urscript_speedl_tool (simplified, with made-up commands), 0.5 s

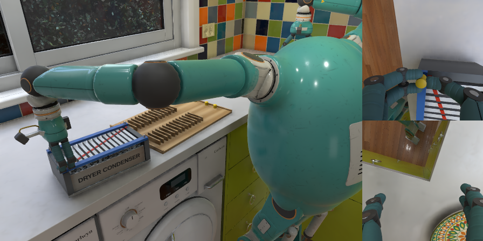R 516 324 1287, -1 100 0, -90 -1 43, 126, tips 0 -75 146, 12 74 147, -12 74 147. L -319 432 609, 6 100 -6, -63 8 77, 2, tips 0 12 128, 12 -8 130, -12 -6 129. Base. Camera 525, -1 45 89, 100 3 0

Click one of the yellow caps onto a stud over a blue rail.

right: speedl(in_tool([0.000, 0.000, 0.000, 0.00, 0.00, 0.00]), a=5)
right: rq_move(0)
right: set_thumb([0.000, 0.000, 0.000])
right: set_index([0.000, 0.000, 0.000])
right: set_middle([0.000, 0.000, 0.000])
left: speedl(in_tool([0.001, 0.000, -0.004, 0.00, 0.00, 0.00]), a=5)
left: rq_move(255)
left: set_thumb([0.000, -0.003, -0.001])
left: set_index([0.000, 0.003, 0.000])
left: set_middle([0.000, 0.003, -0.002])
set_base([0.000, 0.000, 0.000])
